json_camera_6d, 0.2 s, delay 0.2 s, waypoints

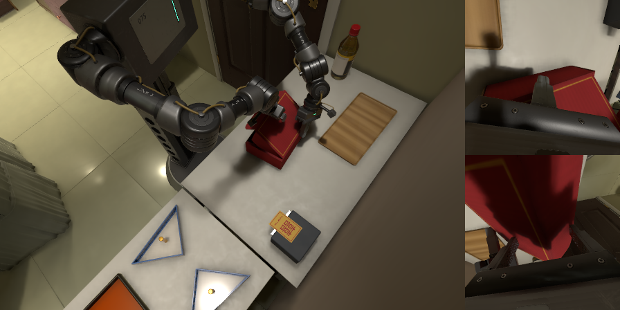R 162 -174 1047, 26 4 96, -83 -51 25, 100. L 299 -89 1086, -10 79 60, -77 32 -56, 0. Base. Camera 1005, -10 -45 -89
{"right": {"position": [0.162, -0.174, 1.047], "rotation": [-0.499, 0.861, 0.096, -0.827, -0.506, 0.247], "gripper": 0.100}, "left": {"position": [0.299, -0.089, 1.086], "rotation": [0.631, 0.518, -0.577, -0.768, 0.317, -0.556], "gripper": 0.000}, "base": [0.000, 0.000, 0.000]}

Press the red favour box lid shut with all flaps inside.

{"right": {"position": [0.164, -0.165, 1.063], "rotation": [-0.417, 0.907, 0.059, -0.797, -0.396, 0.456], "gripper": 0.087}, "left": {"position": [0.298, -0.089, 1.087], "rotation": [0.634, 0.525, -0.568, -0.764, 0.316, -0.562], "gripper": 0.000}, "base": [0.000, 0.000, 0.000]}
